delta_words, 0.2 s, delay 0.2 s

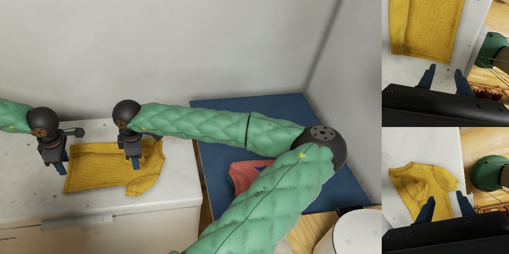R -164 783 588, 0 100 0, 14 0 -99, 50. L -406 803 573, 0 100 0, 14 0 -99, 44. Camera 945, 2 73 69, 100 -3 0

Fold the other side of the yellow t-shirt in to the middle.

R left 10 down 35 near 21 cw 4 close 8 L left 4 down 29 near 10 tipaway 0 close 3
